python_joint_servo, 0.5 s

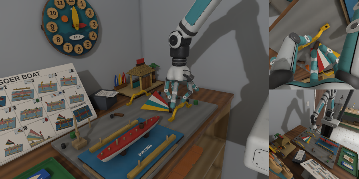R joints 11 15 124 1 42 -12, 479 -75 109, 0 1 -100, 100 1 0, 30, tips 0 -24 147, 113 -37 129, 13 18 147, -14 19 146, -112 -37 130. Torso joints 661. Base. Camera 119 589 432, 64 -69 -35, -75 -66 -6
arm.servo_j([0.187, 0.260, 2.159, 0.020, 0.726, -0.212])
arm.gripper.move(0.030)
arm.move_thumb(0.000, -0.024, 0.147)
arm.move_index(0.113, -0.037, 0.129)
arm.move_middle(0.013, 0.018, 0.147)
arm.move_ring(-0.014, 0.019, 0.146)
arm.move_little(-0.112, -0.037, 0.130)
torso.move(0.661)
base.move(0.000, 0.000, 0.000)

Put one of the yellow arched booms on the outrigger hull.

arm.servo_j([0.206, 0.289, 2.145, 0.006, 0.708, -0.219])
arm.move_ring(-0.013, 0.018, 0.146)
arm.move_little(-0.112, -0.036, 0.130)
